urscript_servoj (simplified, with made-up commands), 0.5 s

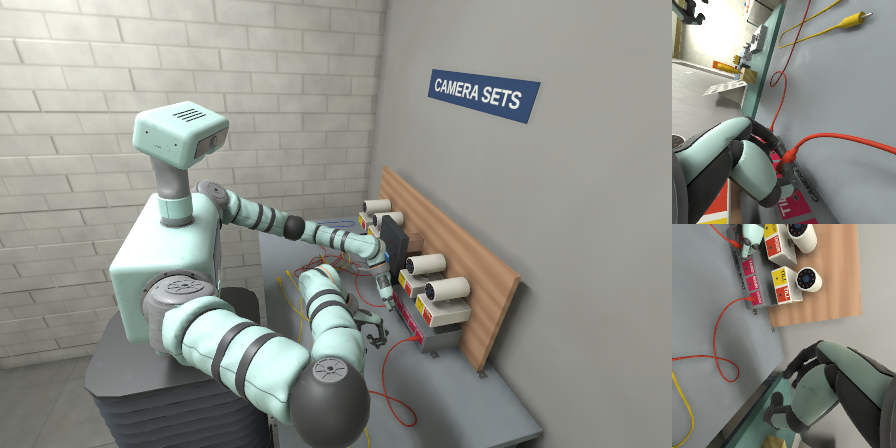R joints 87 75 -83 142 84 -113 107, 407 -246 203, 9 -47 -88, 98 18 0, 11, tips 14 22 91, 15 56 92, 6 36 62. L joints 59 24 -46 66 94 -65 -52, 585 9 60, 40 -6 -92, 13 99 0, 1, tips 14 -29 90, 16 -48 92, 5 -37 53. Torso joints 297. Base. Camera 181 -668 779, 25 84 -48, 96 -26 5
right: servoj([1.5241, 1.3037, -1.4572, 2.4757, 1.4640, -1.9735, 1.8608])
right: rq_move(219)
right: set_thumb([0.014, 0.022, 0.091])
right: set_index([0.015, 0.056, 0.092])
right: set_middle([0.006, 0.036, 0.062])
left: servoj([1.0382, 0.4138, -0.8041, 1.1594, 1.6450, -1.1382, -0.9004])
left: rq_move(252)
left: set_thumb([0.014, -0.029, 0.090])
left: set_index([0.016, -0.048, 0.092])
left: set_middle([0.005, -0.037, 0.053])
set_torso([0.297])
set_base([0.000, 0.000, 0.0000])

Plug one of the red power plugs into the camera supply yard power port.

right: servoj([1.5238, 1.3043, -1.4568, 2.4762, 1.4636, -1.9724, 1.8604])
right: rq_move(218)
right: set_thumb([0.014, 0.022, 0.090])
right: set_middle([0.006, 0.037, 0.062])
left: servoj([1.0681, 0.2895, -0.8476, 1.0176, 1.4809, -1.0088, -0.8001])
left: rq_move(255)
left: set_thumb([0.016, -0.042, 0.083])
left: set_index([0.018, -0.034, 0.083])
